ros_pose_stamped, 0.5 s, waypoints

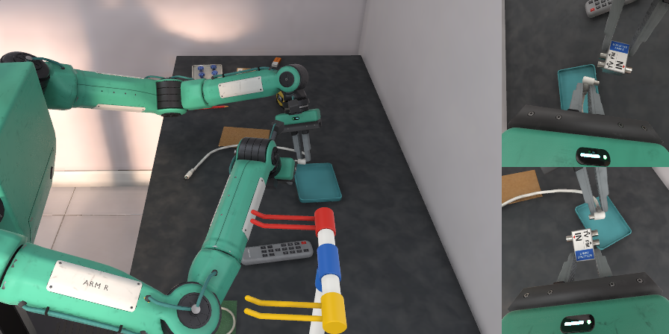R 676 111 853, 37 48 -79, 90 -40 17, 34. L 748 182 862, 11 -51 -86, -90 31 -30, 11. Camera 491 -782 1651, 9 76 -64, 99 -11 1
right_pose: {position: {x: 0.6757, y: 0.1114, z: 0.8530}, orientation: {x: -0.779, y: -0.538, z: -0.305, w: 0.099}}
right_gripper: {position: 0.0340}
left_pose: {position: {x: 0.7478, y: 0.1823, z: 0.8623}, orientation: {x: 0.531, y: -0.803, z: 0.251, w: 0.097}}
left_gripper: {position: 0.0105}

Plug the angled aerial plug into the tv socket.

right_pose: {position: {x: 0.6752, y: 0.1113, z: 0.8535}, orientation: {x: -0.779, y: -0.538, z: -0.305, w: 0.100}}
right_gripper: {position: 0.0000}
left_pose: {position: {x: 0.7604, y: 0.1469, z: 0.8655}, orientation: {x: 0.524, y: -0.788, z: 0.296, w: 0.132}}
left_gripper: {position: 0.0000}
